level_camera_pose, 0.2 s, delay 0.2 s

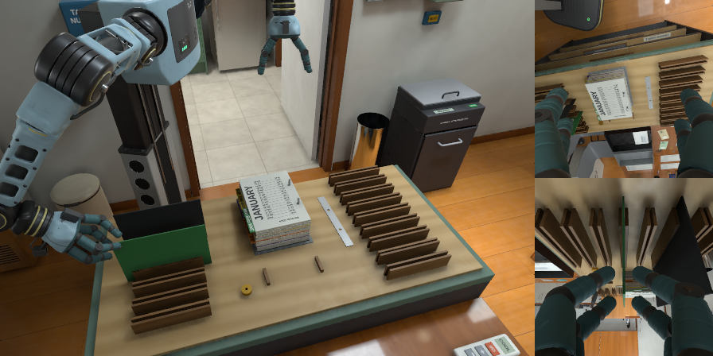R -358 610 494, 68 71 18, -26 0 97, 17, tips 19 -16 131, 19 16 131, -19 16 131, -19 -16 131. L 41 395 937, 1 97 -23, 100 0 6, 112, tips 19 66 131, 19 -66 131, -19 -66 131, -19 66 131. Base. Camera 768, -1 65 76, 100 2 0
R410652374568571518474500597017t500500500i500500500m500500500r500500500 L510599484501597477600500506112t500500500i500500500m500500500r500500500 B500500500

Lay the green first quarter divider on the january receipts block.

R415657375569571518475501597017t500499499r500499500
